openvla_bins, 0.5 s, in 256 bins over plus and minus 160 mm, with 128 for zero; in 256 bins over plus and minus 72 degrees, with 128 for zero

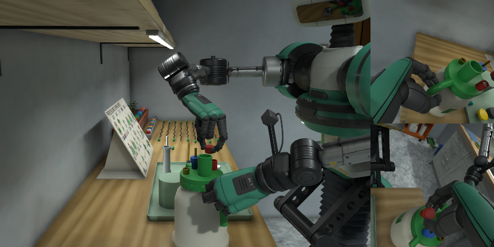R 62 56 845, 0 98 20, 79 12 -60, 19, tips 14 29 124, 24 62 126, 6 63 125, -10 42 56, -22 42 51. L 82 152 735, -10 41 91, 96 -20 19, 21, tips 15 -29 124, 24 -64 126, 6 -65 125, -10 -41 66, -22 -39 60. Base. Camera 474, 1 -98 -20

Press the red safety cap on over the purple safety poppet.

128 130 126 128 128 128 11 128 128 128 128 128 128 128 128 128 128 128 128 128 128 128 128 128 128 128 128 128 54 128 128 128 128 128 128 128 128 128 128 128 128 128 128 128 128 128 128
